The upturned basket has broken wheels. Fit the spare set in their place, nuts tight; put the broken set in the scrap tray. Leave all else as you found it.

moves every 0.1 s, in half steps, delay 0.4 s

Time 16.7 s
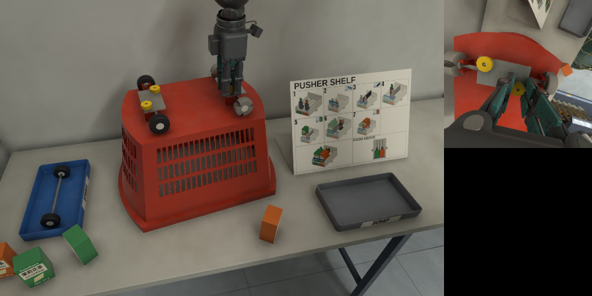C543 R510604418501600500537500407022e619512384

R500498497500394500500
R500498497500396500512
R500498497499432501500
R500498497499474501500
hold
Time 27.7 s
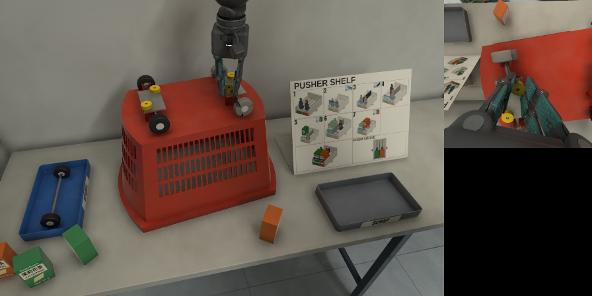C543 R510603418500600500400500500022e605501361

R500498500500392500500
R500498500500392500500
R500498500500392500500e525530545
R499498499500392500500
R499498499500392500500
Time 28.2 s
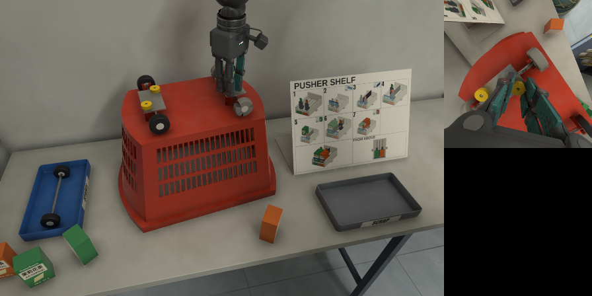C543 R509603418500600500450500413022e613505374

R499498499500390500500e520530539
R499498499500392500500
R501498499500392500500
R501502499500392500500e516534532
R499502499500392500500
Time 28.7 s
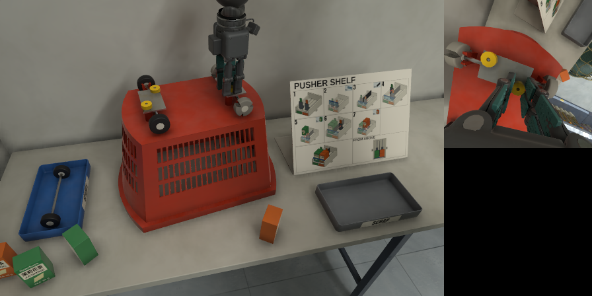C543 R509603418500600500550500413022e620513386

R500498500500424500500
R501494499500470500500
R500492497
hold
R500498500500500500500
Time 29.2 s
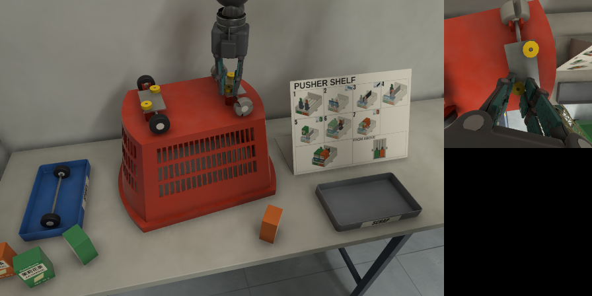C543 R509603418500600500600500496022e624521395

hold
hold
hold
hold
R493484490500520500500
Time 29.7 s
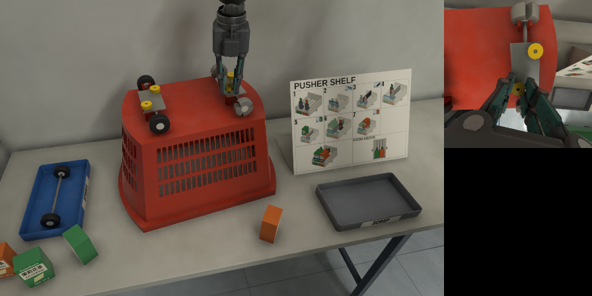C543 R509602418500600500600500502022e625522395

R485470478500544500500e485480478
R465474451500568500500e467474462
R450492429500588500500e448470447
R443508424501596499500e441472440
R449520430500598500500
R465540451499592501500
R485562475499582501500
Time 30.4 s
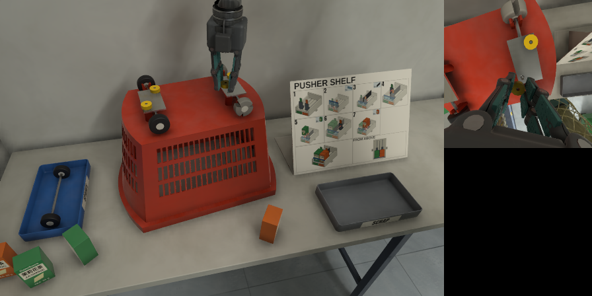C543 R506598413500600499596500471022e621518391

R497564494500556500500
R500546500500526500516
R500522500
hold
hold
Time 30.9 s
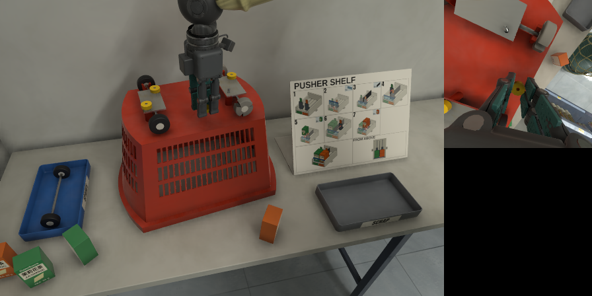C543 R495607398500600500539500408022e607513377

R500500500500500500500
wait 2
R501496499500504500500
R501482499500526500500
R499464499500552500500e499478479
R499446499500576500500
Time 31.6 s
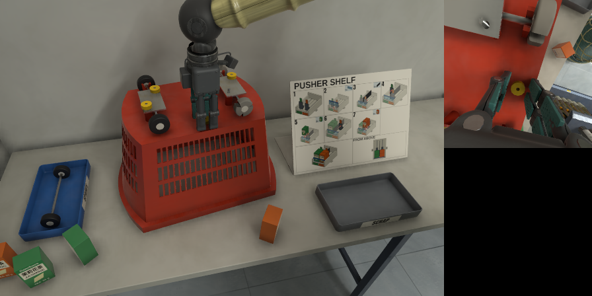C543 R495613398500600500528500404038e605515376

R501438501500594500500
R504440507500602500500
R508452517500604500500
R516472537500602500500e495480472
R522488553500602500500e496490484
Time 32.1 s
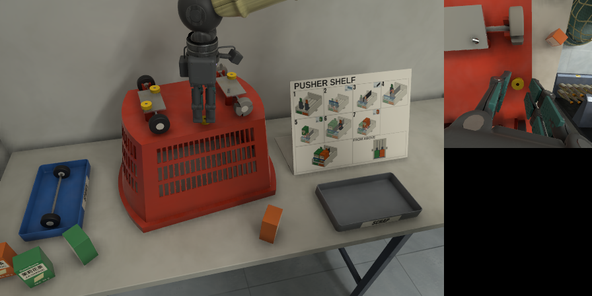C543 R495606398500600500491500400038e605510371

R527500559500602500500
R527502562500602500500
R526500560500602500500
R527500562500602500500
R529502563500602500500
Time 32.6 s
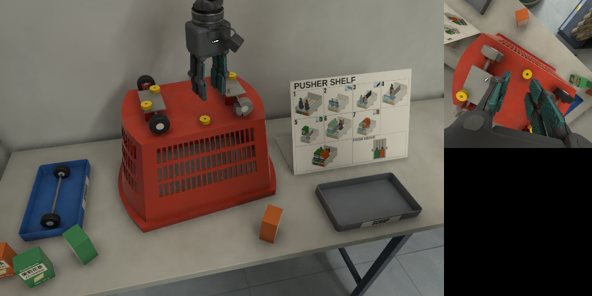C543 R498595406500600500412500453038e603502361

R527502562500602500500e485512495
R526502558501596499500e486514499
R525502553501588499500
R518500540501566501500
R512500525500542500500
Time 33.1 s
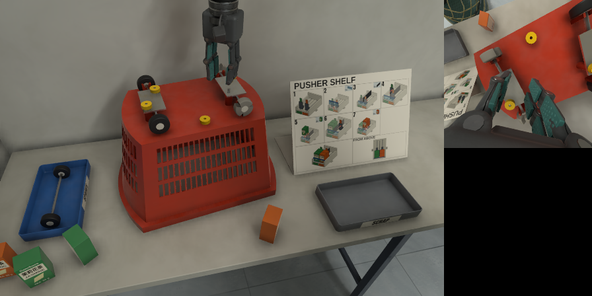C543 R506596423500600499412500547038e599503357

R504498510501520499500
R499500501
hold
R501500499500500500500
hold
